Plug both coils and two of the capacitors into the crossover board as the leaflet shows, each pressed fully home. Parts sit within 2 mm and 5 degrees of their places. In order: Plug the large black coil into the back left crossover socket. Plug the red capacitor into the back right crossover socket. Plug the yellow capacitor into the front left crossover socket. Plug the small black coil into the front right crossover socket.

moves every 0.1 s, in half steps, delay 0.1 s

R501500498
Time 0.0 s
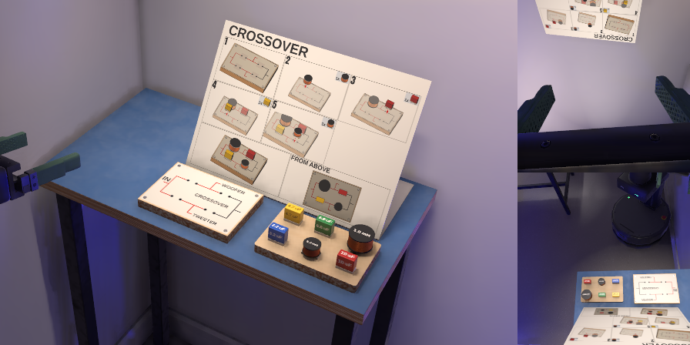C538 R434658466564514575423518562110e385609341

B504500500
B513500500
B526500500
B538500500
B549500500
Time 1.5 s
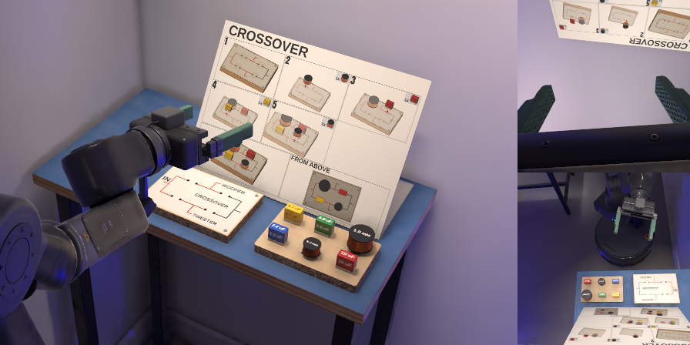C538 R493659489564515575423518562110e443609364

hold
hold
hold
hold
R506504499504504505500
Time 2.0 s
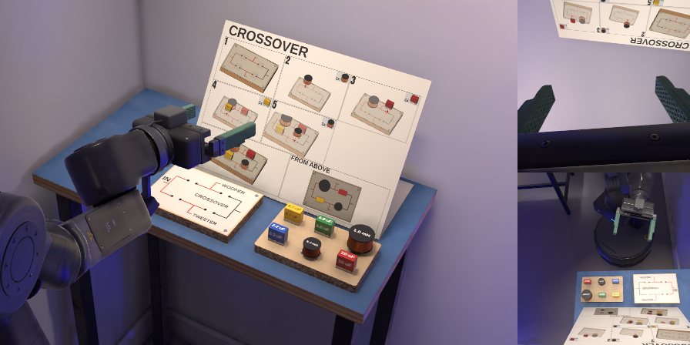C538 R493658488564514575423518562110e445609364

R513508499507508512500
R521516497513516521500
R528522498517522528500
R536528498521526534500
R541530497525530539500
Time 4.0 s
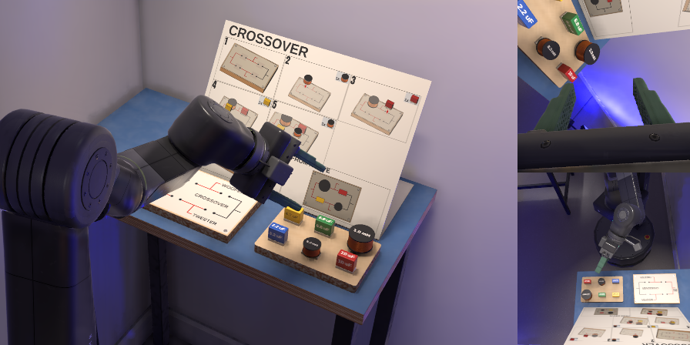C538 R530690488569567528553427544062e454613396

R534532499527534535500
R533532501527534535500
R533532501527534535500
R533530501527534535500
R533530501526534537500
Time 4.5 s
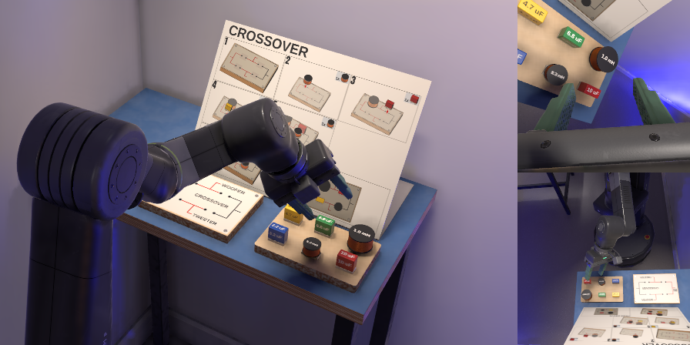C538 R539700489553581527583444505062e461615403

R532530503526534537500
R532530503527532535500
R532530503527532535500
R530528501524532536500
R527524504520528531500
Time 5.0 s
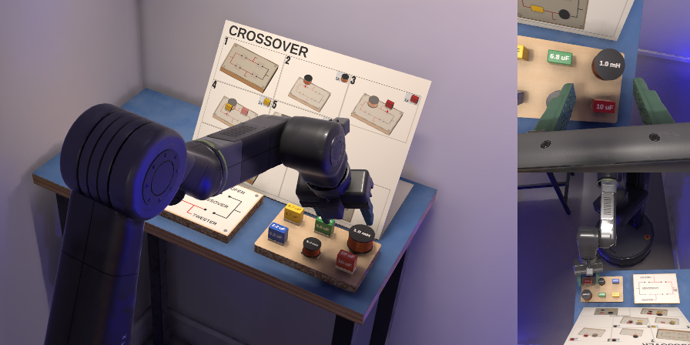C538 R548708490533588534592479467062e470619408

R522518503517522524500
R514512500513514516500
R508506498508508510500
R504502498504504505500
hold
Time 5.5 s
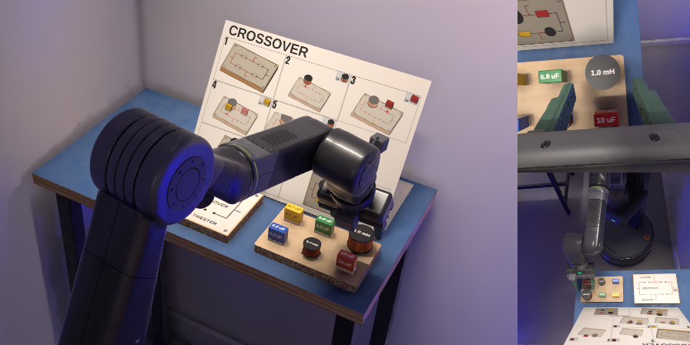C538 R553713491523588541588500452062e477622410

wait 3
R497496498
R496496495
R496496495
hold
hold
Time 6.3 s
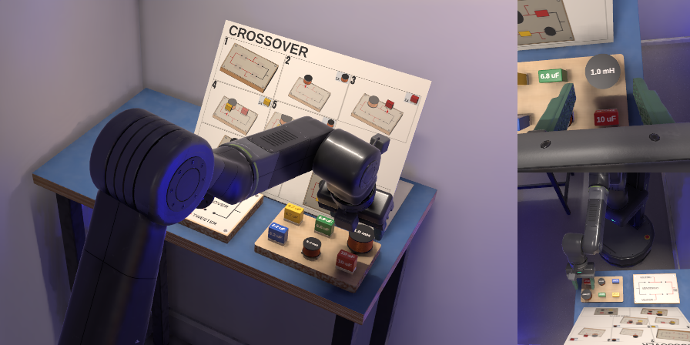C538 R553713490523588541588500452062e477622410

hold
R504514505
R508532513
R511548520
R513550523
R511544520
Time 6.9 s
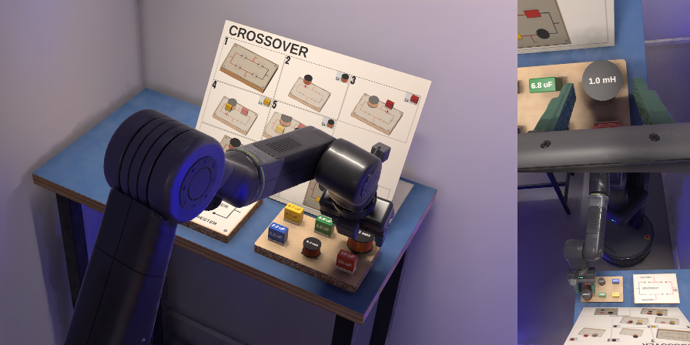C538 R554720494523589541588500452062e479624414

R507532515
R503514507
R500504500
hold
R499498497500502500460
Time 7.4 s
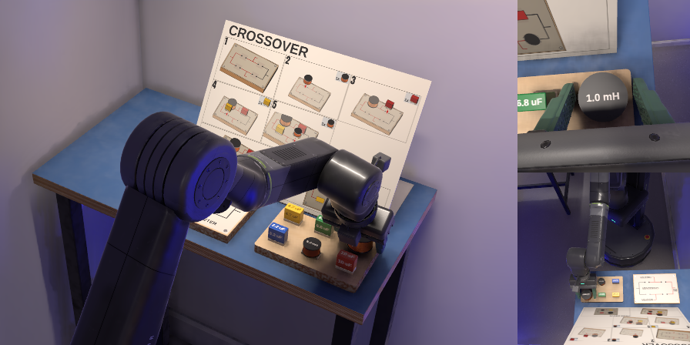C538 R556727497523588541588500452062e483628419

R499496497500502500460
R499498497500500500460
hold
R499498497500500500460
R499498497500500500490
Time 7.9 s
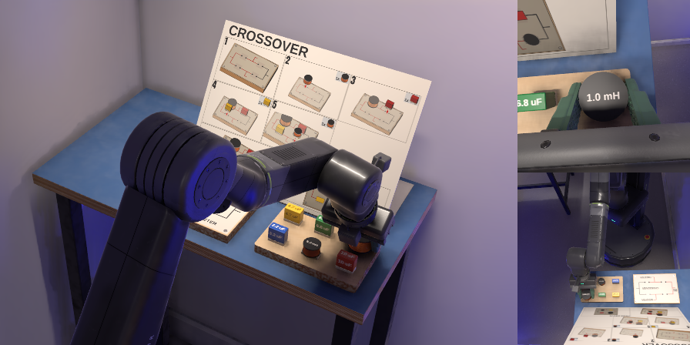C538 R556726497523589540587500451045e483628419

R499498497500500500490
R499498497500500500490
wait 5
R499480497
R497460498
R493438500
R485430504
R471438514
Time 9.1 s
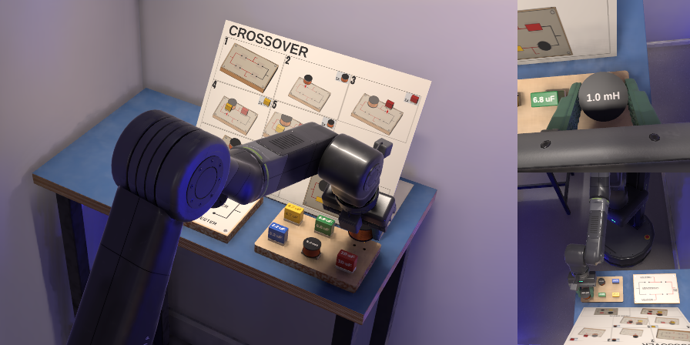C538 R555718497523589540587500451045e481626417

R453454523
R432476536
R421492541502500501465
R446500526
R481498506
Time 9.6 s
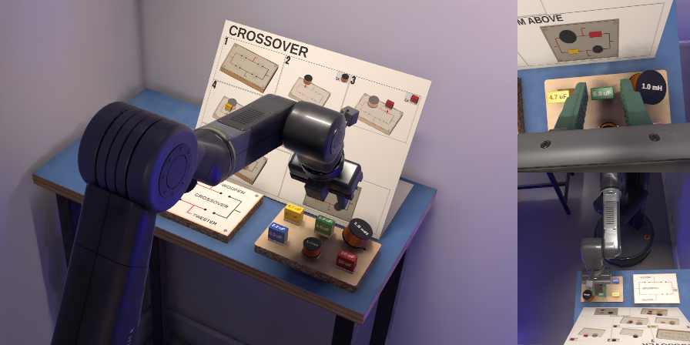C538 R540710506523589541587500451034e472623416

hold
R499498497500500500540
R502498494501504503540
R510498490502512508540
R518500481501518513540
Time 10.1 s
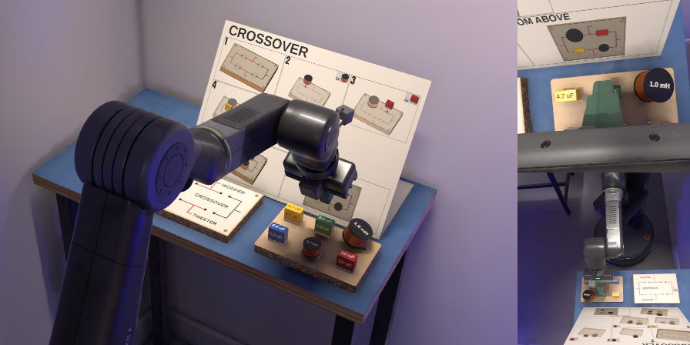C538 R540710506522589540586502449000e471623416

R522500479501522516540
R523500477502526518532
R524504475503526521500
R524504475502526518500
R524506475502526518500
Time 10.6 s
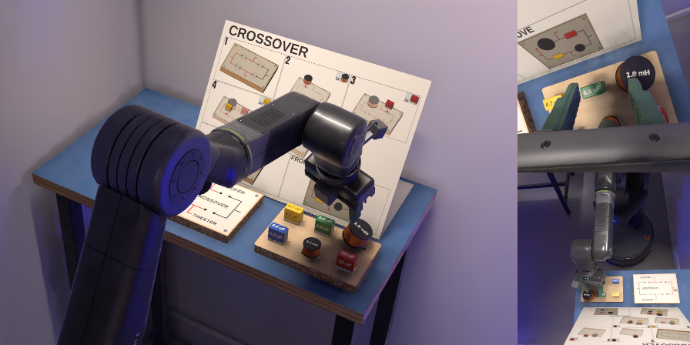C538 R546711500516591538571516432055e476624415

R521506476502526518500
R524508475502526518500
R519508479502522518500
R517506482503518514500
R511502488500510507500
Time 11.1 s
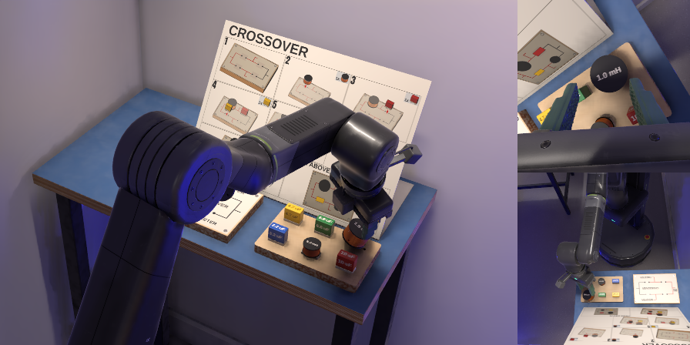C538 R552713495508593536550527418055e481626415

R502498494501504503500
hold
hold
R501512503
R502526508
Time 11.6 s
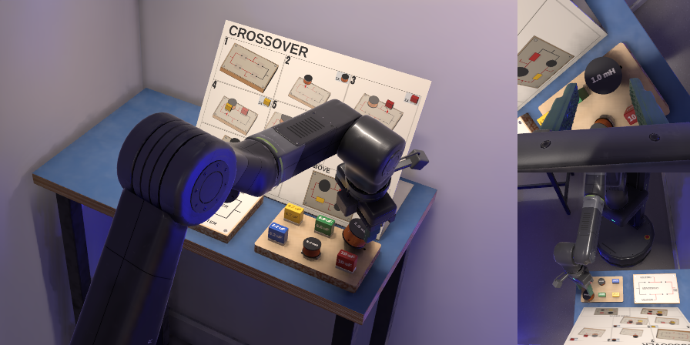C538 R553714494508593536547529416055e483626415

R501538513
R503542514
R502536511
R502526508
R501510503
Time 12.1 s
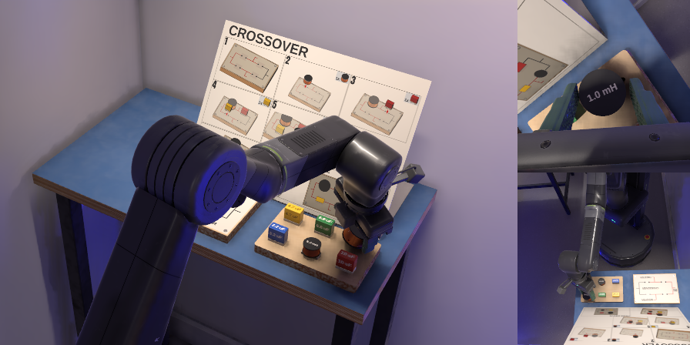C538 R554724498508593536547529416055e485630420

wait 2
R499498497500500500460
R498498499500500500460
R498498499500500500460
hold
R499498497500500500460
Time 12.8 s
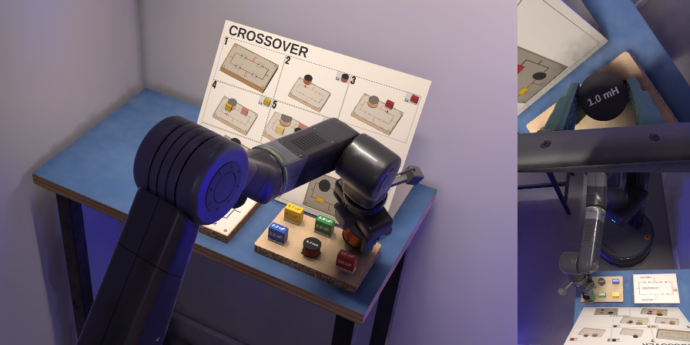C538 R554725498508593536547529416045e486631421

R499498497500500500490
R499498497500500500490
R499498497500500500490
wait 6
R501498496
hold
hold
R506482495
R513462492
R515442493499498497500
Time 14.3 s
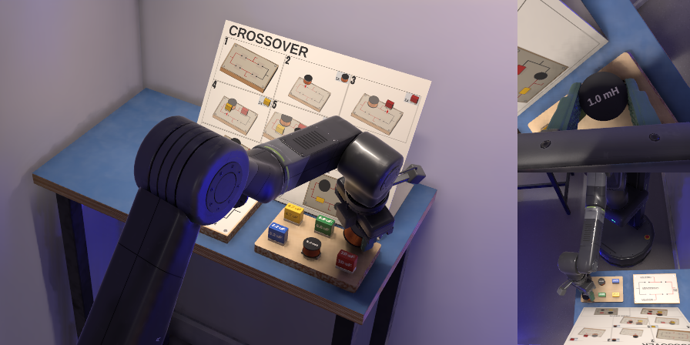C538 R555723498507593536547529416045e486631421

R504436498499498494500
R483444510500498493500
R462460520498496492500
R437478532497496491500
R419490541497494491500
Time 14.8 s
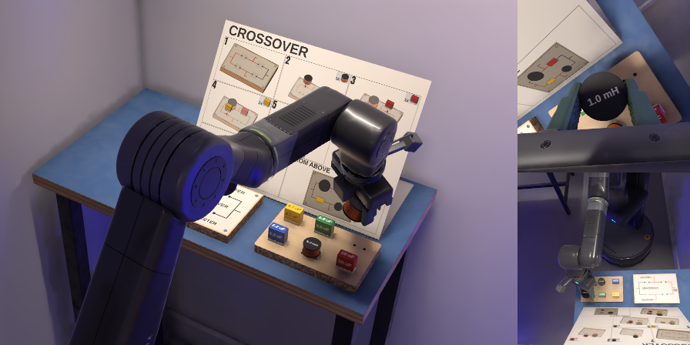C538 R551710501512593535550525417045e482628418

R408496546498494489500
R408496546498494489500
R406496545496494488500
R408498546496494488500
R407498548499494487500
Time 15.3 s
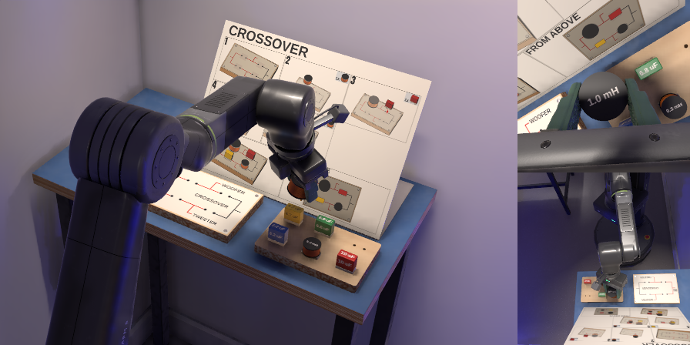C538 R526710514520593532557516419045e468625421

R408496546499494487500
R406496545498494489500
R406496545496494488500
R407496548496494488500
R408498546498494489500
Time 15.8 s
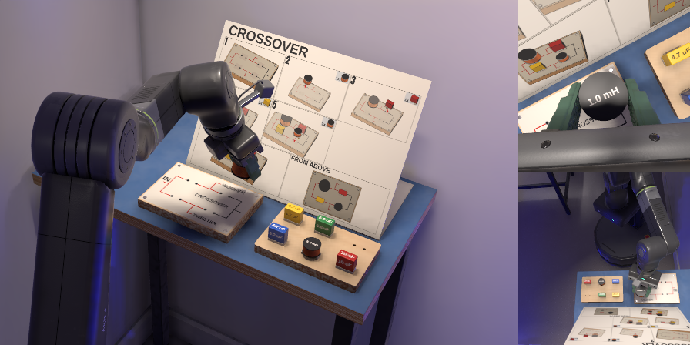C538 R501709527529590531563506422045e456625426

R415504543498494492500
R424512537499496494500
R442528528499498497500
R462540517
R480542508
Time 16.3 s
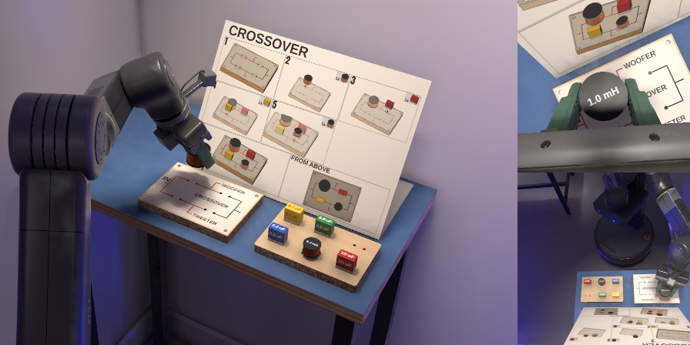C538 R482714537534589531565501424045e447630433

R492534502
R498518499
hold
hold
R499502497
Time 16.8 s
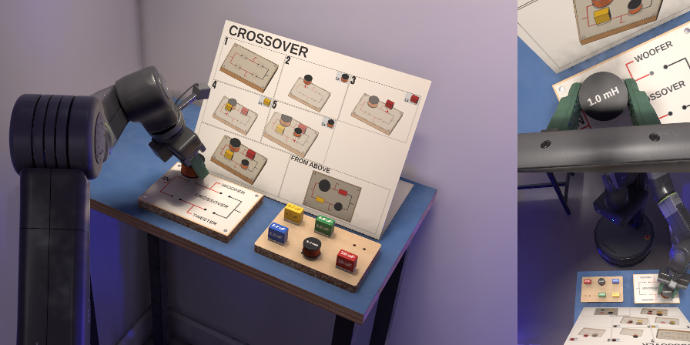C538 R480721538533589531566502424045e446632436

R498508496499500497500
R498512496
R499512497
R499512497
R499512497
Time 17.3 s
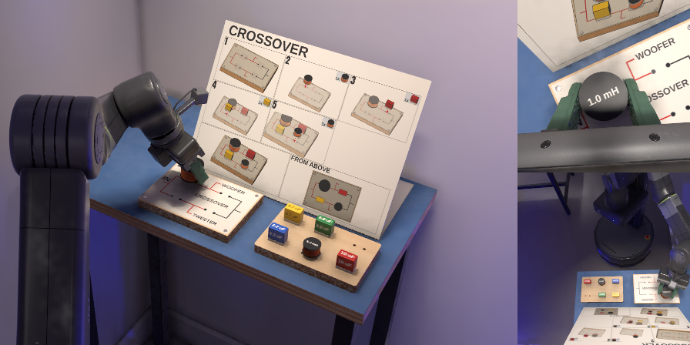C538 R479723538534589531566501425045e445633437

R501514498
R501512498
R499508497
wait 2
R499500497
R499496497
R499494497
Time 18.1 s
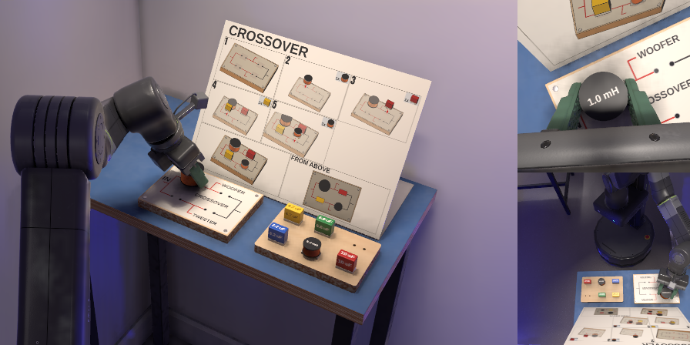C538 R479726538534589531565501424045e445634438

hold
hold
R501496498500500500517
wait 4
R499498497
hold
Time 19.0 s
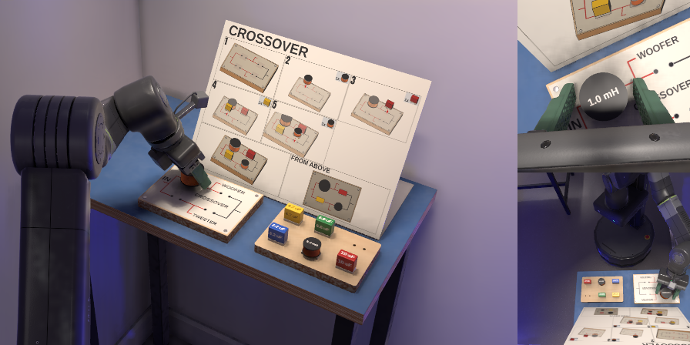C538 R480725538534589531565501424062e445634438

hold
R494484491
R487464484
R481442478500498500500
R481432470500498500486
R494438462500496500500
R513454456500494500500
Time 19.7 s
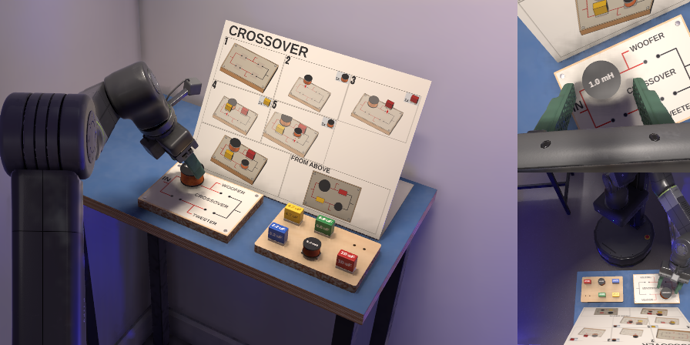C538 R476714534534589531566501425062e444628431

R542472449499492502500
R562486441499492502500
R576494435500492500500
R580498433500490500500
R582500433500490500500
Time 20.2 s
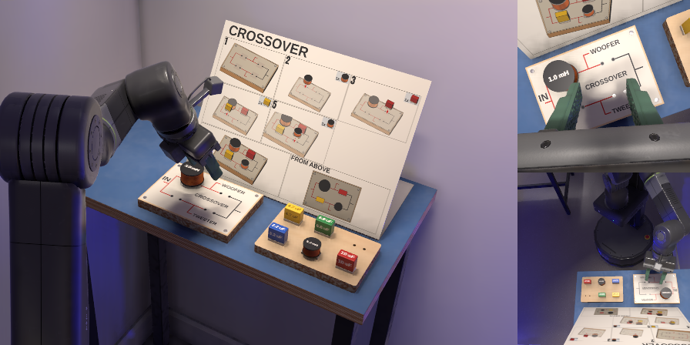C538 R488708520531589533571501430048e449620417

R582500433498490499500
R580500433498488499500
R580498433500488500500
R582498433500490500500
R582500433498490499500
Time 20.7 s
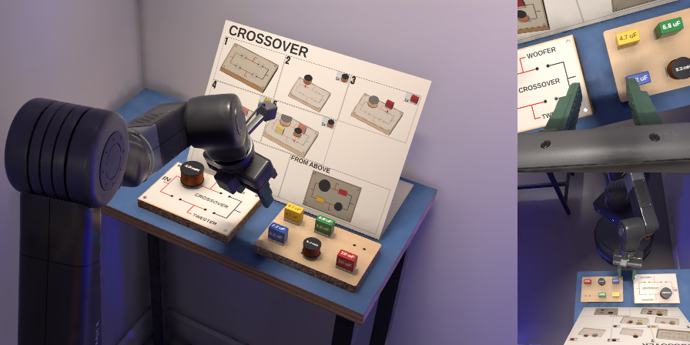C538 R510708502527589536579501438048e456616406

R582500433498490499500
R580498433501490498500
R578500435501490498500
R576502438498492499500
R567510451498492499500
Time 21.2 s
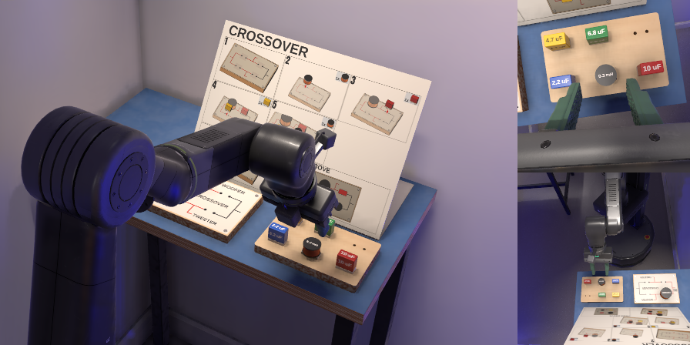C538 R532708485524589539584501446048e463615399

R554520467498492499500
R537526484
R521524497500498500500
R508514503
hold
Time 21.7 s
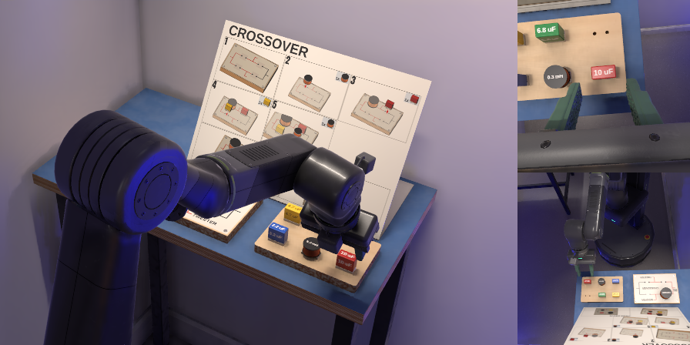C538 R545713478522589540587500451048e471617401

hold
hold
R502512504
R505528511
R509542518
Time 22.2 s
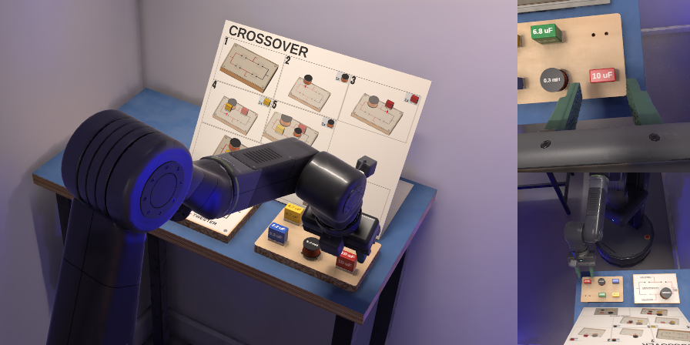C538 R546716479522589540587500451048e471617402

R511546520
R510542517
R507528512
R502512504
R500502500
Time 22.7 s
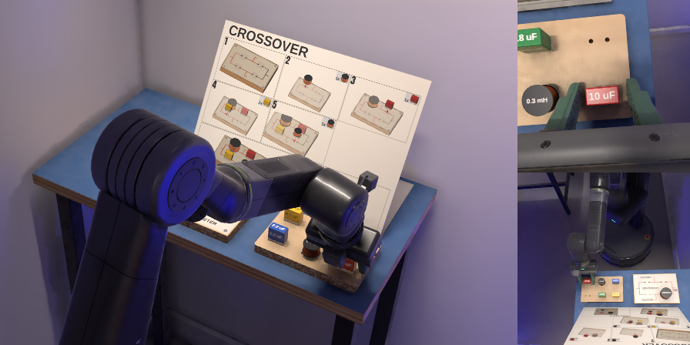C538 R549726483522589540587500451048e477622410

hold
R498498499500500500460
R498498499500500500460
R499498497500500500460
hold
R499498497500500500468
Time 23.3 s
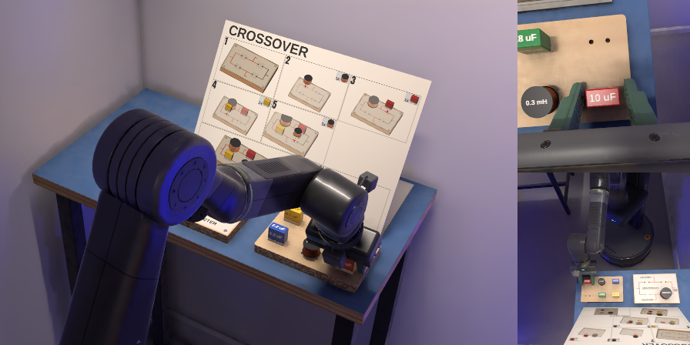C538 R549727483522589539587500451032e477622410

hold
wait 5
R499478497
R498458499
R493438503
R483430510
